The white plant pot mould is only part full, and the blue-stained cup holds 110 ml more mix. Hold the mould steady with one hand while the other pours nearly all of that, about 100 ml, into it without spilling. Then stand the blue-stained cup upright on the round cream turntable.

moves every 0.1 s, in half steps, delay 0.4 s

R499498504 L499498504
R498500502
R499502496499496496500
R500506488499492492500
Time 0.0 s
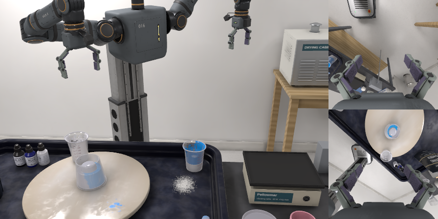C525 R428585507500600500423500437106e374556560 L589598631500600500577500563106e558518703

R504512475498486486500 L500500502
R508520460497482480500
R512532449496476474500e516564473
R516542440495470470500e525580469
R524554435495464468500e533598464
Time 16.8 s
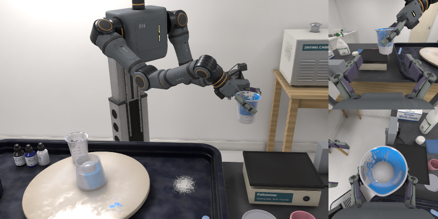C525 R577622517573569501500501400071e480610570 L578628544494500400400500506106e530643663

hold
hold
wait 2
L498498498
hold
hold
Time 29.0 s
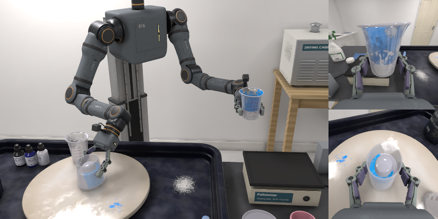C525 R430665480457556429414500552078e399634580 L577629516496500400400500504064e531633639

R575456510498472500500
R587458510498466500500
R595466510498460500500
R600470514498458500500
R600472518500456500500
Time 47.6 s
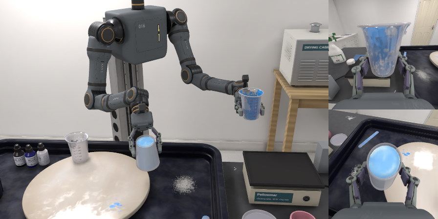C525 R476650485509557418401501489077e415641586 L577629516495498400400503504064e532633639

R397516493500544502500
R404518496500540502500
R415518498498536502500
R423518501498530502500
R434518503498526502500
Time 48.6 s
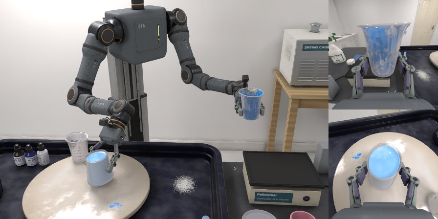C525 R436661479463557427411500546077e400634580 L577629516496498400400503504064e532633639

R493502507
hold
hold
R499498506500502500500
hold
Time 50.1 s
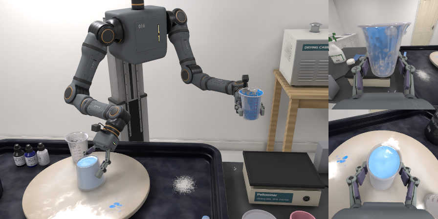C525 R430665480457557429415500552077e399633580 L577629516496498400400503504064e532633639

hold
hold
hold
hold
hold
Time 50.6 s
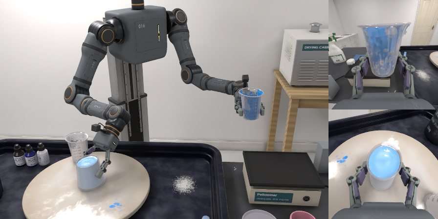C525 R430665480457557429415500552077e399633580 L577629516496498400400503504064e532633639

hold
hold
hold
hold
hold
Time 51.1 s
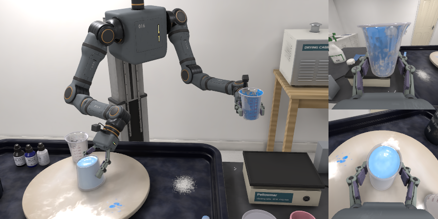C525 R430665480457557429415500552077e399634580 L577629516496498400400503504064e532633639

hold
R501494504
hold
hold
hold
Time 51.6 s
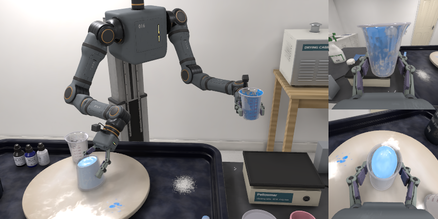C525 R430665480457557429415500552077e399634580 L577629516496498400400503504064e532633639

hold
hold
hold
hold
R501496504500500500529
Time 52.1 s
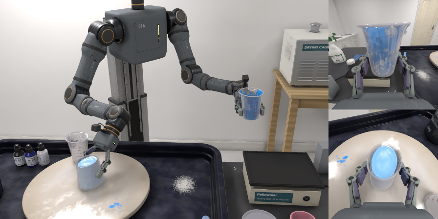C525 R430665480457557430415500552077e399634580 L577629516496498400400503504064e532633639

R499498504
R497500507
hold
R499500504
hold
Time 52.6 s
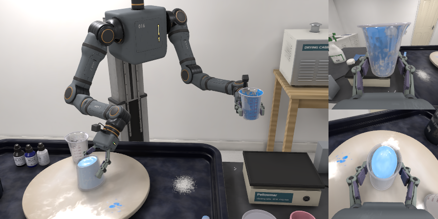C525 R430664480457557430415500552082e399634580 L577629516496498400400503504064e532633639

hold
hold
R501496506
R504490513
R510482523
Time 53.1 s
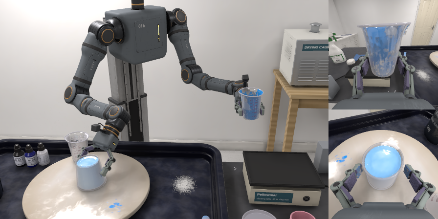C525 R430665480457557430415500552106e399634580 L577629516496498400400503504064e532633639

R521468539
R534454557
R552438570498496500500
R569428574500490500500
R587424562502478500500
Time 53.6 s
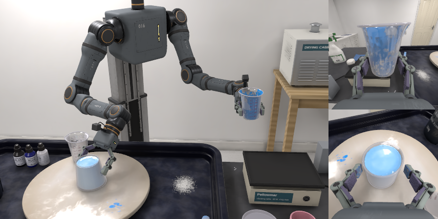C525 R431663483457557430415500552106e398634581 L577629516496498400400503504064e532633639

R605426543504466499500
R623432518504452499500
R634438502504442499500
R641444495504436499500
R643446496506432497500
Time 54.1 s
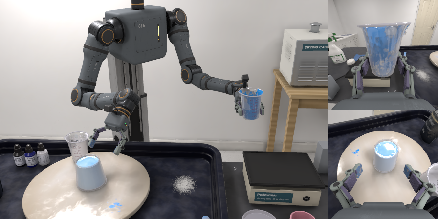C525 R445650496464557427410500544106e408641590 L577629516496498400400503504064e532633639

R642448503506430497500
R643448508504430499500
R642450515504430499500
R643450519504428499500
R642452523504428499500
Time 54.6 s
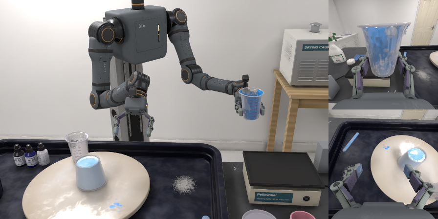C525 R474637496498561421400499502106e427644591 L577629516496498400400503504064e532633639

R640452527504428499500
R639454531504430501500
R640452535504428501500
R641454541504428501500
R641454543504428501500
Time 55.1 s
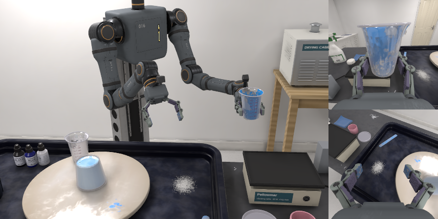C525 R505627499536564432412499452106e444641586 L578629516496498400400503504064e532633639

R642458547502430502500
R642460549502430502500
R643470553502434502500
R638480550502438502500
R629498543500450500500
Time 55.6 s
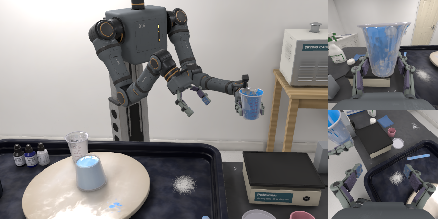C525 R535618506563567461448499415106e462631577 L577629516496498400400503504064e532633639

R613514534500462500500
R589528524500476498500
R567532515
R542528507
R525518504
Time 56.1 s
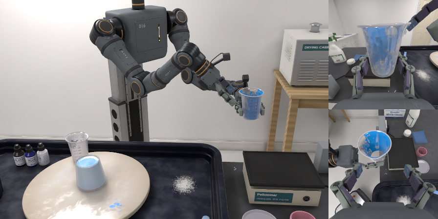C525 R566615516572569493491500400106e478615571 L578629516496498400400503504064e531633639

R509508503
R502502502
R498500502500500500500
hold
hold
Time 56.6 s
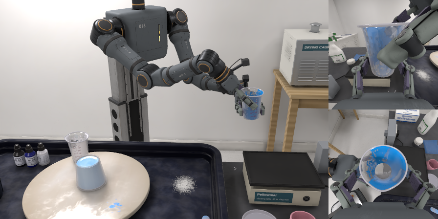C525 R578621518573569499499500400106e481610571 L578629516496498400400503504064e531633639

hold
hold
hold
R494498501
hold
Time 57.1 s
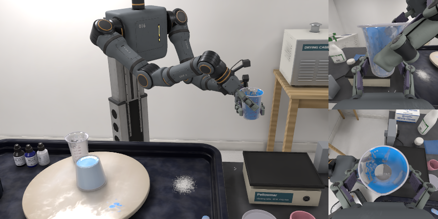C525 R579621518573569499499500400106e481610571 L578629516496498400400503504064e532633639

hold
hold
hold
hold
R498496502
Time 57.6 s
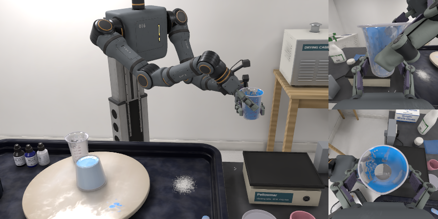C525 R578621518573569499499500400106e481611571 L578629516496498400400503504064e532633639

hold
R498496502500500500463
hold
hold
hold
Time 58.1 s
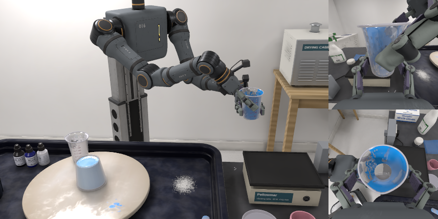C525 R578621518573569499499500400106e481610571 L578629516496498400400503504064e532633639

hold
hold
hold
hold
hold
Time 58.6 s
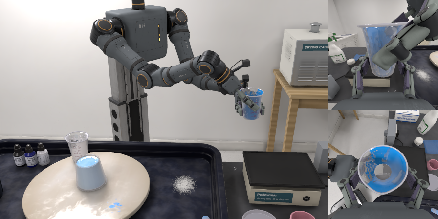C525 R578621518573569499499500400082e481610571 L578629516496498400400503504064e532633639

hold
hold
hold
hold
hold
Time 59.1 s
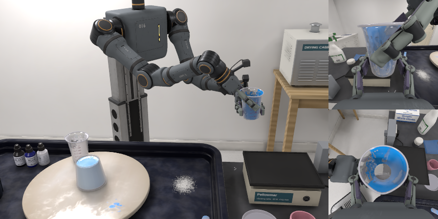C525 R578621518573569499499500400072e481610571 L578629516496498400400503504064e531633639

hold
hold
hold
hold
hold
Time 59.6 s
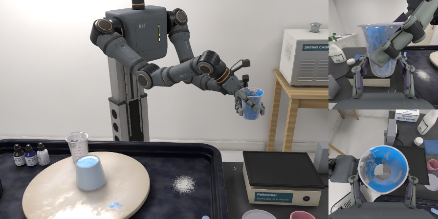C525 R578621518573569499499500400072e481610571 L578629516496498400400503504064e531633639

hold
hold
hold
hold
hold
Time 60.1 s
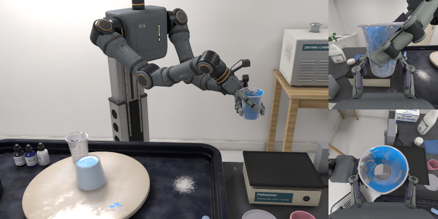C525 R578621518573569499499500400072e481610571 L578629516496498400400503504064e531633639

hold
hold
hold
hold
hold
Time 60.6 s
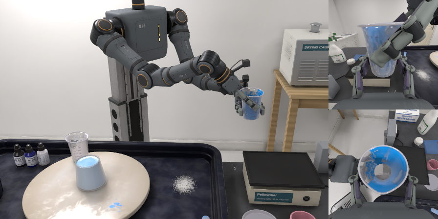C525 R578621518573569499499500400072e481610571 L578629516496498400400503504064e531633639

L496498503500500498540
L496498503500500498540
L496498503500500500540
L498496502500500500540
hold
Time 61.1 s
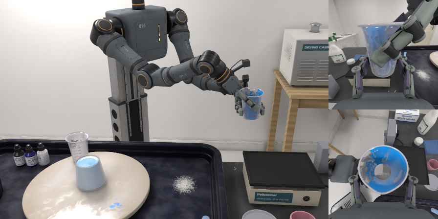C525 R578621518573569499499500400072e481610571 L578629516496498400400503504064e531633639

hold
hold
hold
L496498503
L497498505
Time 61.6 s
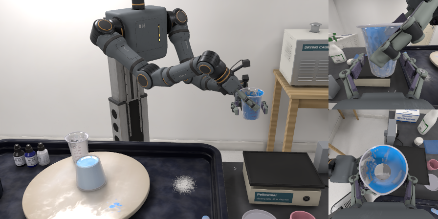C525 R578621518573569499499500400071e481610571 L578629516496498400400503504106e531633639

R498496502 L497498507
L498498514
R498494502 L498498525
L499498543
R496494503 L500498561
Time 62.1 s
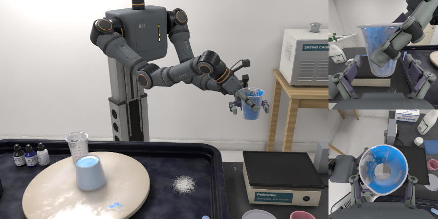C525 R578621518573569499499500400071e481610571 L577629516496498400400503504106e531633639

R488492500500502500500 L502498583
R477488494500504498500 L502498595
R457486483500512498500 L502498595
R437486472500520498500 L500498583
R410492458500528500500 L498498561
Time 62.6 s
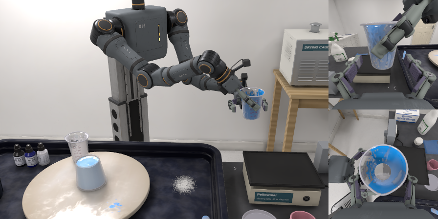C525 R578620518573569499499500400071e481610571 L578629526496499400400503504106e530638647

R390496447500536500500 L499498541
R376504440500542500500 L497498521
R371510434500544500500
R369518433500546502500
R371520432500546502500
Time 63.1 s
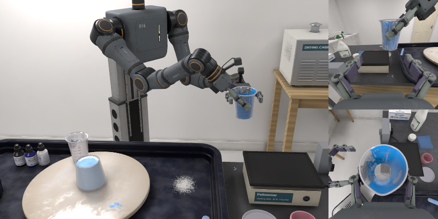C525 R566618512573568490486500401071e474618571 L579629542496499400400503504106e529643662

R371524434500546502500
R371528434500544500500
R371532434500544500500
R373534434500544500500
R375536434500544502500
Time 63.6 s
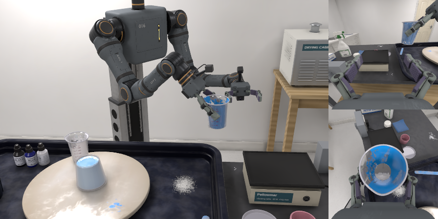C525 R536622496564568464451500413071e457629569 L578629543496498400400503504106e530643663

R375540434500542502500
R377546433498540502500
R380550435498538500500
R382554437498538500500
R384558438500536500500
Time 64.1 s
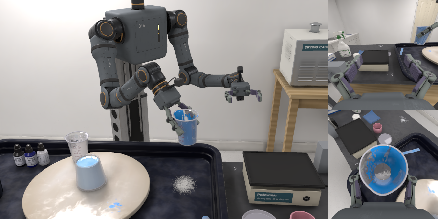C525 R511629483551568448428501431071e434632565 L578629543496498400400503504106e530643663

R389562440500534502500
R395568443500532502500
R405572451498528500500
R416572459498526500500
R431568473498522500500
